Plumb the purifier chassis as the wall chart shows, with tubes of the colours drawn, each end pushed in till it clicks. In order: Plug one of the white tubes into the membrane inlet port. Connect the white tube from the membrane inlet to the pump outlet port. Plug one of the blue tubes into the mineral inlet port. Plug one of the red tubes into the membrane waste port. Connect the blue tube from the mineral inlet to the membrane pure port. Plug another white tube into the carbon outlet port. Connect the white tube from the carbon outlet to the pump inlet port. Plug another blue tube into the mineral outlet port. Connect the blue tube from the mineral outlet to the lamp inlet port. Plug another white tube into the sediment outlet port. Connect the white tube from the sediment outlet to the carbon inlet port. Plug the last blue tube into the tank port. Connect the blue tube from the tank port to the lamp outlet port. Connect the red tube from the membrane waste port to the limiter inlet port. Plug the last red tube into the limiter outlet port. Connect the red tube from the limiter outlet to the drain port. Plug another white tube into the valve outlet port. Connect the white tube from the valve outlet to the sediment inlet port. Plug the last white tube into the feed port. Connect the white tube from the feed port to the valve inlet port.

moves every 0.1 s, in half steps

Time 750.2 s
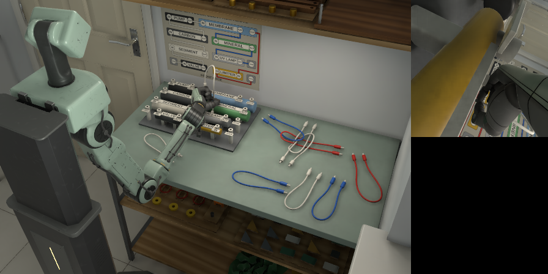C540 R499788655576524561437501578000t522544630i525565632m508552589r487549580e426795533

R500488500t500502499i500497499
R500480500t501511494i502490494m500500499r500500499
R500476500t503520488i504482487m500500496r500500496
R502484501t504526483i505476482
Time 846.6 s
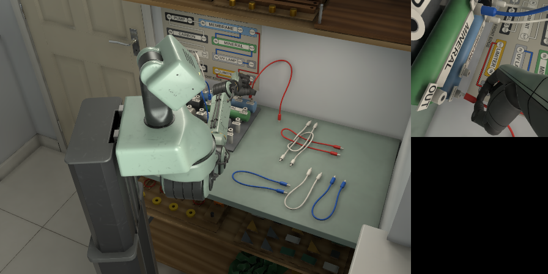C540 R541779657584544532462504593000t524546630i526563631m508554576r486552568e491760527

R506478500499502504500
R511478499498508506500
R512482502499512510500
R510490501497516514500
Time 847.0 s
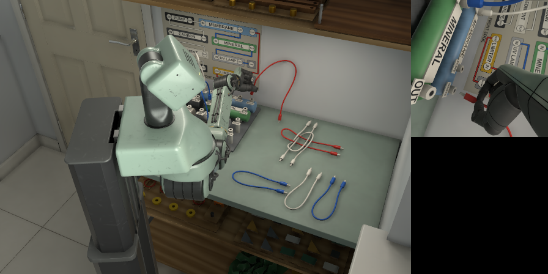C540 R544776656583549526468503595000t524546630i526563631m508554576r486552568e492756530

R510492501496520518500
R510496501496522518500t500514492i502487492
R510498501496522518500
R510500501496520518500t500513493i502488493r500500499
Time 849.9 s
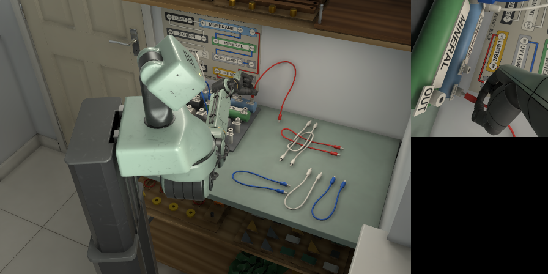C540 R544780657586544525470503595000t524547630i525563631m508554576r486552567e491755530

R486504497504482476500
R487504495502484482500
R493504496497490501500
R496504499492498516500
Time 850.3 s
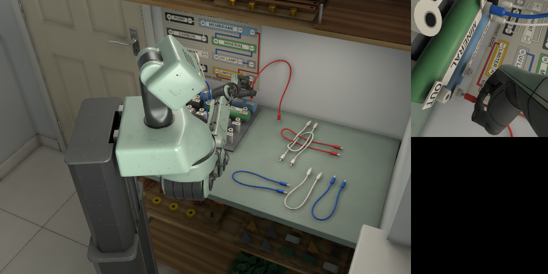C540 R542780656586539533462505592000t523547629i525563631m508554576r486552567e491761526

R497504501493500514500
R496504501
hold
hold
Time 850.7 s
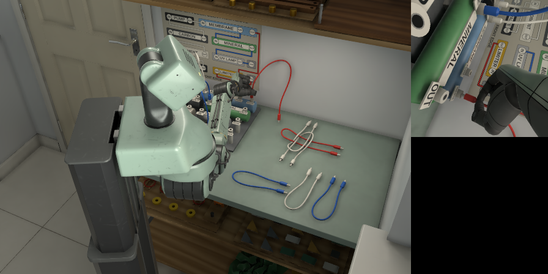C540 R542780657584543532461506592000t523547630i525563631m508554576r486552567e492759527

hold
hold
hold
hold
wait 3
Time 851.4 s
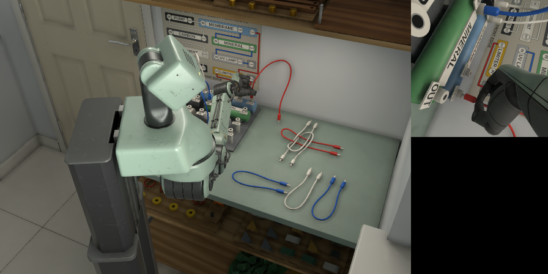C540 R542780657584543532461506592000t523547629i525563631m508554576r486552567e492759527

R496508499
R498514499
R498522499
R498528499
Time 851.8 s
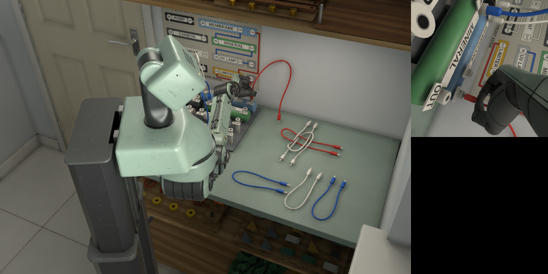C540 R542782657584543533461505592000t523547629i525563631m508554576r486552567e492759527

R498530499
R498532499
R498534499
R496530499
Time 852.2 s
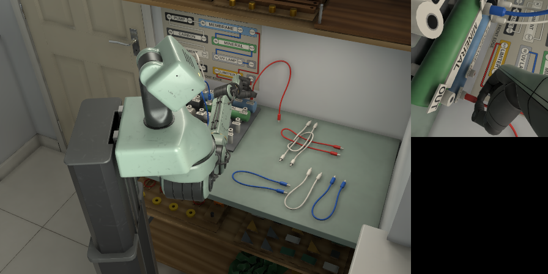C540 R542783657584543533461505592000t523547629i525563631m508554576r486552567e492759527

R492530497
R492530497
hold
R496530499
R496520499
R496512499
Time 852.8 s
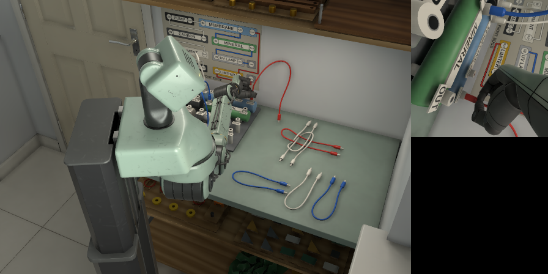C540 R542783657584543533461505592000t523547629i525563631m508554576r486552567e492759527

R496506499
R494502498
R494502498
hold
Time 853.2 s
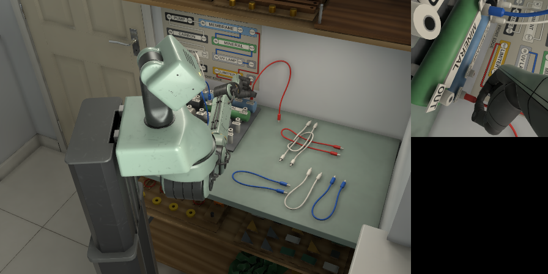C540 R542783657584544532461506592000t523547630i525563631m508554576r486552567e492760527

hold
hold
Rt502521486i504481486m500500501r500499501
Rt500508494i501496493m500500502r501498505
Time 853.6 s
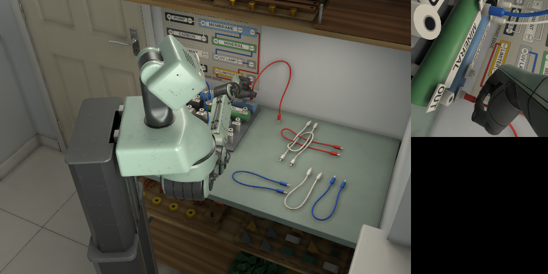C540 R542783657584543532461506592000t523547630i525563631m508554576r486552567e492760527

Rt499490499i498513499m500499508r501497508
Rt499483501i498519500r500499506
Rt499481502i498518500r500499507
Rt500489501i499509500m500500507r500499506
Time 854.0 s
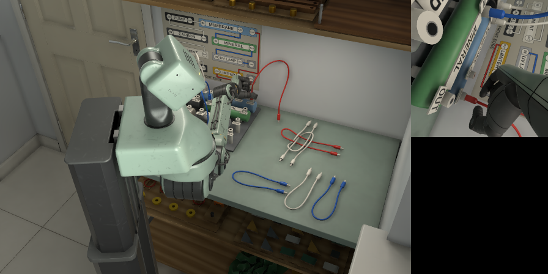C540 R541783656584544532461506592017t522532630i523581630m508553584r486549576e491760527

Rt500498499i500502500
hold
hold
hold
R498498499
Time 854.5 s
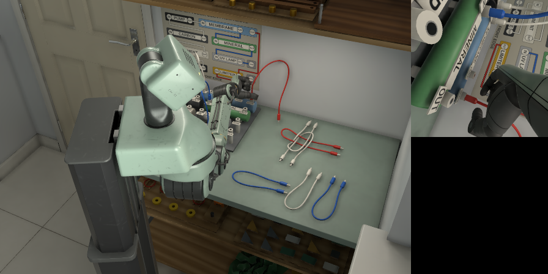C540 R541783656584544532461506592019t522530629i523583630m508553590r487548580e491760527

R494494498
R489492494
R486488493
R482484492501500503500
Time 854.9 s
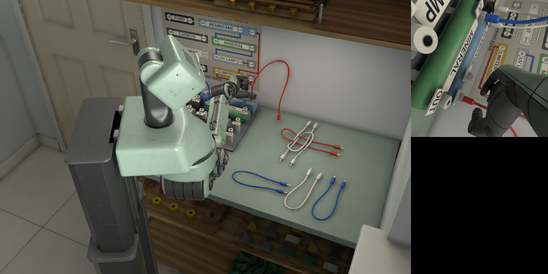C540 R538781655584544533461506592019t522530629i523583630m508553590r487548580e490761526

R479476488501500504500
R472468482502498507500
R465456478502496511500
R459444471501496515500
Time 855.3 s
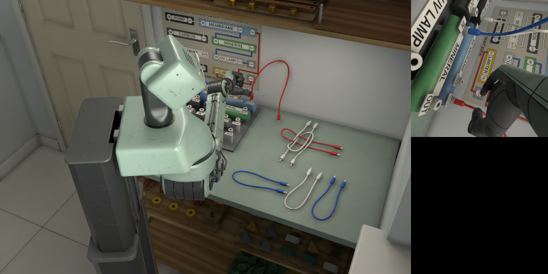C540 R532773651580549535459501591019t522530629i523583630m508553590r487548580e489765523

R454432467500496517500
R450428462500496519500
R449426457502500520500
R447428452500504517500
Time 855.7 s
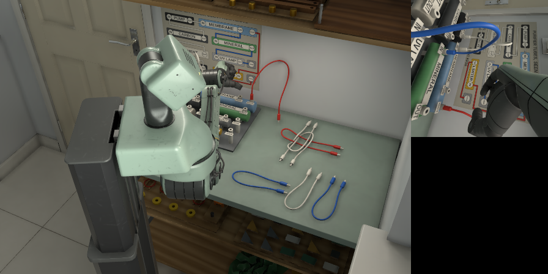C540 R520758642571559538457494590019t522530629i523583630m508553590r487548580e487767522

R439434449498506512500
R432448447497510508500
R426464445497516503500
R420484445496522499500
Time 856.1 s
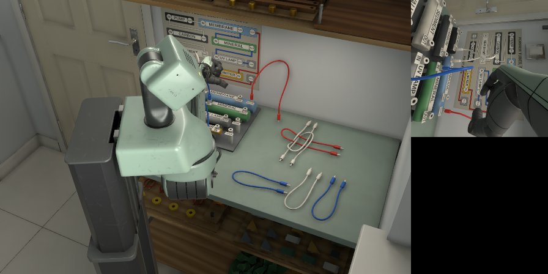C540 R505748630571563531465493593019t522530629i523583630m508553590r487548580e479768521

R414506447496524494500
R414524449495526490500
R417538452494528485500
R424548457495528484500
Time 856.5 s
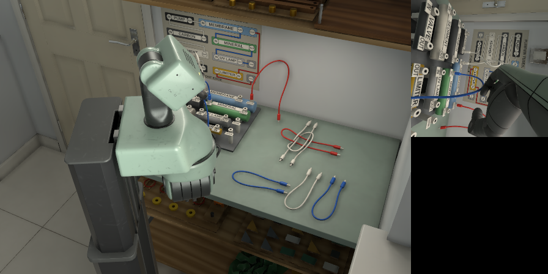C540 R487754619580557515483498598019t522530629i523583630m508553590r487548580e464772516

R433554460496526482500
R447556469496520486500
R462554476499512491500
R481548483
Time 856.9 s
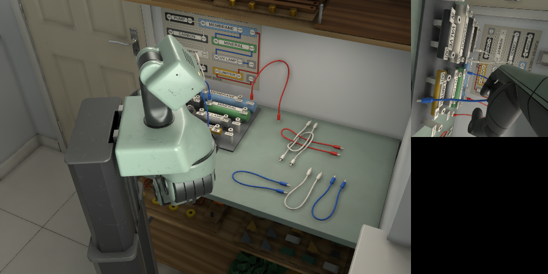C540 R477766612586550504495500600019t522530629i523583630m508553590r487548580e456775510

R494536492
R503522497
R503510499
hold
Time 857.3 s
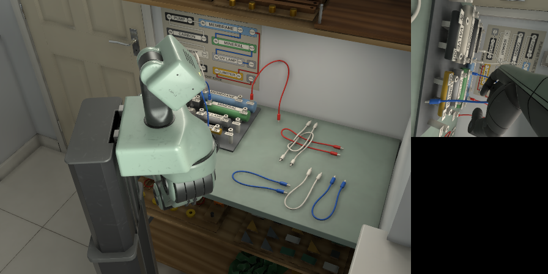C540 R477770611586550504495500600019t522530629i523583630m508553590r487548580e456777507

hold
hold
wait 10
R492494497498496499500
R486490493497490501500
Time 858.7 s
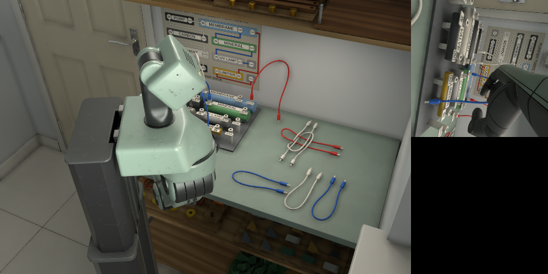C540 R476769611586550506493501600019t522530629i523583630m508553590r487548580e456777507

R487490487497482503500
R495494484495476502500
R502498482495470502500
R505500480497466501500
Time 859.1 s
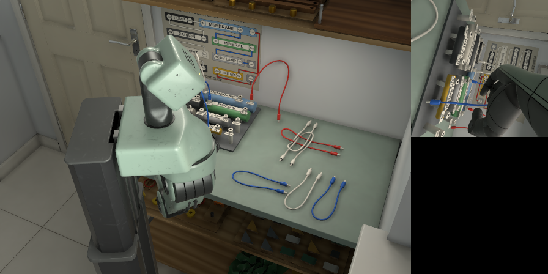C540 R475768608583552521473504596019t522530629i523583630m508553590r487548580e459782502

R507500479502466501500
R510500478504468501500
R510502482504472499500
R512504489505478498500
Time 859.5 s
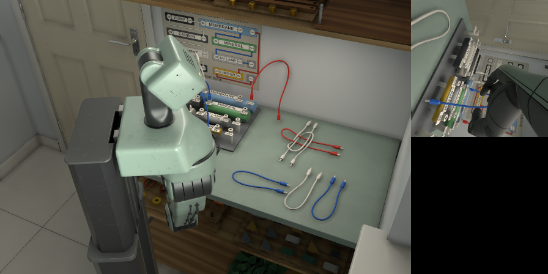C540 R476768605576551541451501587019t522530629i523583630m508553590r487548580e465788493

R516508497505486498500
R516510501503492499500
R510508501
R504502501
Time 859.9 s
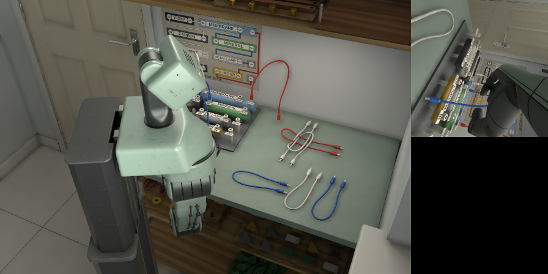C540 R479770605574550546447501585019t522530629i523583630m508553590r487548580e468790489

hold
hold
hold
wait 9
R502496501496496501500t500503500i500498500
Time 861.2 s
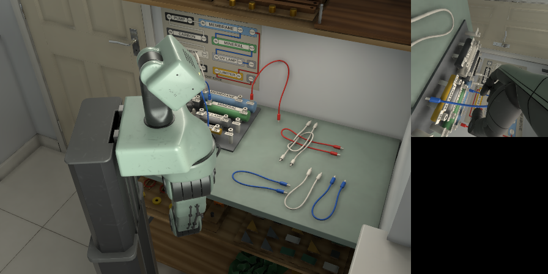C540 R479770605574550546447501585019t522530629i523583630m508553590r487548580e468790489

R503494499494490500500t500502500
R505498498490484499500t501509497i501492497m500500497r500501497
R508508496487480500500t500501500i500498500m500499500r500501500
R511514498485476501500t500503499i500496499m500499500r500500499
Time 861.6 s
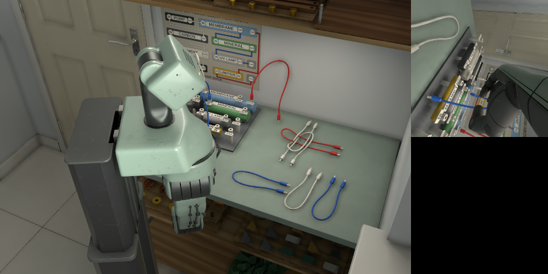C540 R479770605568553550438507578010t523536627i524578629m508553588r487549578e471790490

R511520498485472501500t501508497i502491497m500500497r500500497
R512524496489468502500t500499501i500501501m500500501r500500501
R514528496490464503500
R517530500494466504500
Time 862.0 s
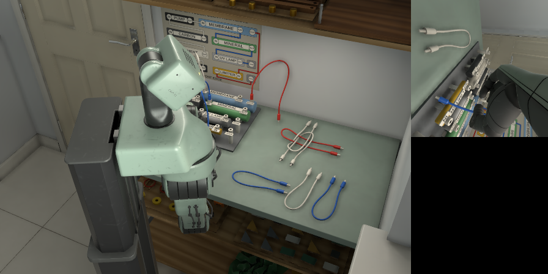C540 R481775605555558560421513560010t523536628i524577630m508552589r487549579e476790490

R518530504497468503500
R521532513501474504500
R522532522502482505500
R518528523
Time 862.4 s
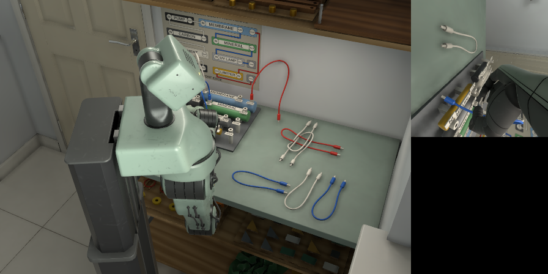C540 R485783608540560569410510543012t523534629i523579630m508552590r487549580e482791489

R512518519500498500500
R507510511
hold
hold
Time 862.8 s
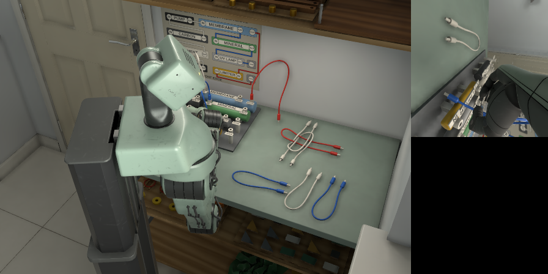C540 R487785611539560570410510542012t523534629i523579630m508552590r487549580e483790489

hold
R505506510t500502500i500499500
R510514520
R515518524t500507498i501494498m500500497r500500498
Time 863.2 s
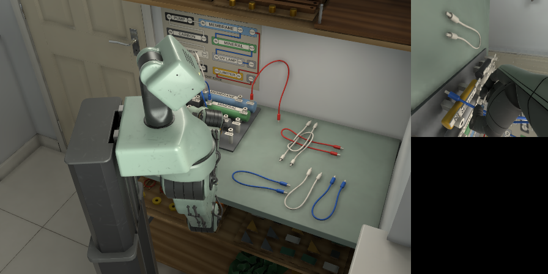C540 R488787614540560570410511542010t523536629i524578630m508552590r487549580e483790491

R515518524t500501500i500498500m500501500r500499500
R513516524t500503499i500497499m500500499r500500499
R511514518t500497501i500501501m500500502r500500501
R505508510t500499500i500498500m500500501
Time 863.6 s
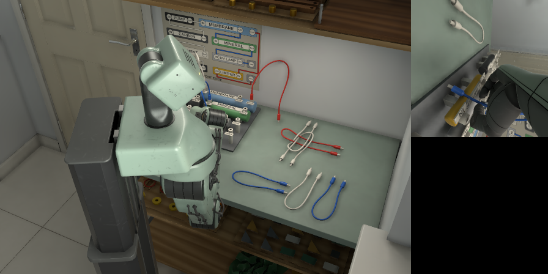C540 R491791618540560569410511542007t523538628i524575630m508552589r487549579e484788493

Rt500498501i500501501
hold
hold
R501502503t500503500i500497500
R502504505t500505500i500495500
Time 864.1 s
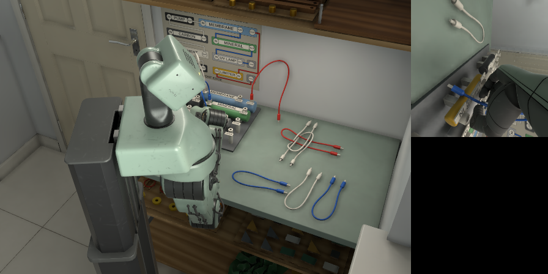C540 R491791619540560570410510542008t523537629i524575630m508552590r487549580e485788493

R503504503
Rt500503500i501495500
R500500500t500502500i501495500
Rt500503500i501495500
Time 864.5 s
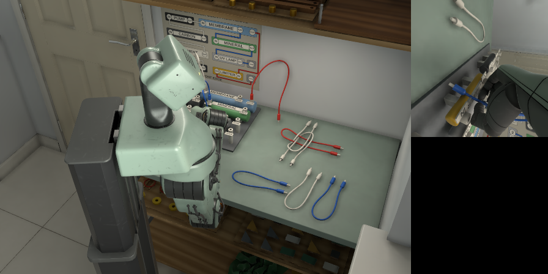C540 R491791619540560570410510542000t523542629i525569631m508552590r487549580e485788494

Rt499503500i500495500
R500496500t500504500i500495500
R500486500t500505499i501495499
R500474500t500502499i500498499
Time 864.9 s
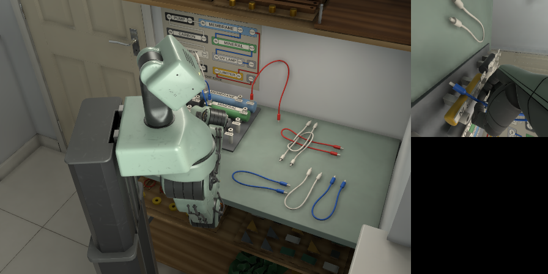C540 R491790619540560570410510542000t522544630i525565632m508552590r487549580e485788494

R500462500t501511494i502490494m500500498r500500498
R500456500t503520488i504482488m500499496r500500496
R500454500t503525483i505477483
R500456500t503524484i505478484m500500496r500500496
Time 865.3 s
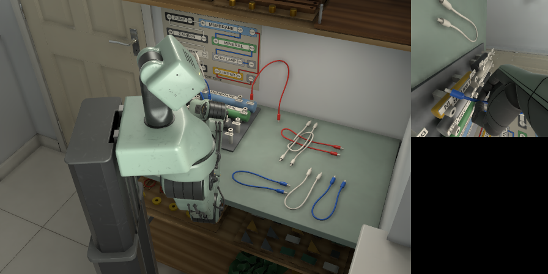C540 R491781619540560570410510542000t523546629i525564630m508552586r487549576e485786498

R500460500t503524485m500500496r500500497
R500468500m500500496r500500497
R500482500m500500496r500501497
Ri505479486m500500496r500501497
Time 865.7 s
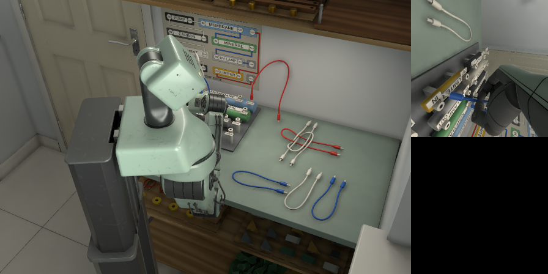C540 R491774619540560570410510542000t523546629i525564630m508552581r487549572e486784501

Rm500500496r500501497
Rm500501497r500501497
Rm500501498
Rm500502498r500501498
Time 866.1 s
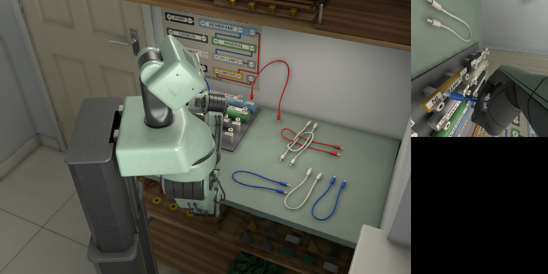C540 R491775619540560570410510542000t523546629i525564630m508553577r487551569e486784501

R502498501
R504492506r500501499
R509484511502500501500
R514482520504502499500
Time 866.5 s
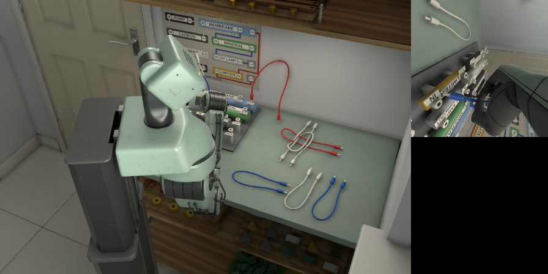C540 R492773620539560570410510542000t523546629i525564630m508554576r487552567e487783503

R519482525507506498500
R524482534510508497500
R529484539514510496500
R538488549518512496500
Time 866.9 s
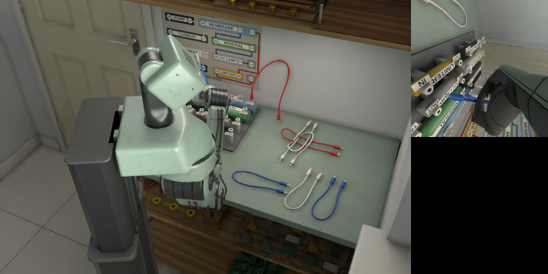C540 R498769628545554571413509548000t523546629i525564630m508554576r487552567e488780506

R544492557520514496500
R550496564521516494500
R552502564521516494500
R548506557518512496500
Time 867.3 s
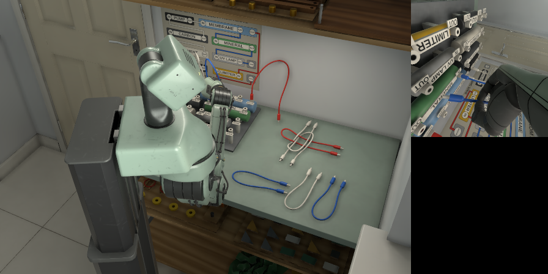C540 R509768642555542573419504559000t523546629i525563630m508554576r487552567e489778509

R543510548516510497500
R536512542512506496500
R529514533508504496500
R521512526
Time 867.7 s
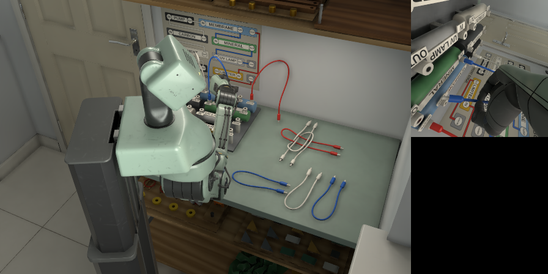C540 R518770651559535573423500563000t523546629i525564630m508554576r487552567e491774513

R514512520
R507508511
R503502503
hold
